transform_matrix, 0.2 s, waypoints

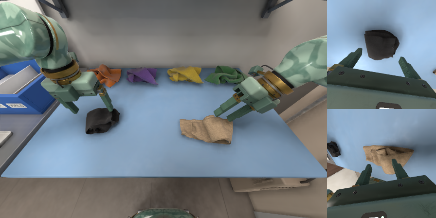R 453 -201 883, -3 50 -86, 6 -86 -50, 58. L 475 236 890, 0 -1 -100, 8 -100 1, 105. Base. Head 0 50. Camera 240 0 1167, 64 0 -77, 0 -100 0
right matrix: 0.998 0.064 -0.025 0.453 0.068 -0.862 0.503 -0.201 0.011 -0.503 -0.864 0.883; gripper: 0.058
left matrix: 0.997 0.076 0.000 0.475 0.076 -0.997 -0.009 0.236 0.000 0.009 -1.000 0.890; gripper: 0.105
base: 0.000 0.000 0.000
head: -0.001 0.873

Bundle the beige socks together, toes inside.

right matrix: 0.998 0.057 -0.018 0.453 0.059 -0.919 0.391 -0.206 0.006 -0.391 -0.920 0.885; gripper: 0.070
